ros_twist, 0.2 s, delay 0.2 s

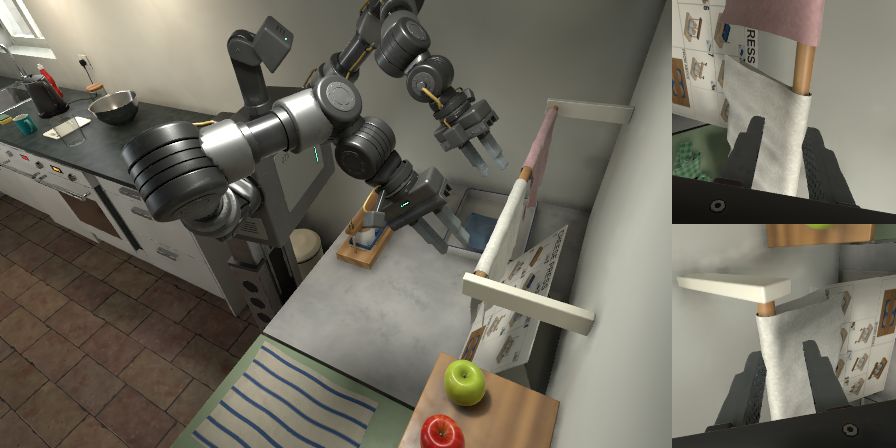R 564 -262 541, 65 -3 -76, -76 -5 -65, 33. L 597 -37 540, 63 -16 -76, 71 -26 65, 33. Base. Camera 643 -747 1026, -38 65 -66, 91 39 -14

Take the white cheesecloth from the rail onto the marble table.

right_twist: {linear: {x: -0.047, y: -0.024, z: -0.056}, angular: {x: -0.21, y: -0.25, z: 0.53}}
right_gripper: {position: 0.039}
left_twist: {linear: {x: -0.036, y: 0.040, z: -0.057}, angular: {x: 0.09, y: -0.29, z: -0.55}}
left_gripper: {position: 0.038}
cmd_vel: {linear: {x: 0.000, y: 0.000}, angular: {z: 0.00}}
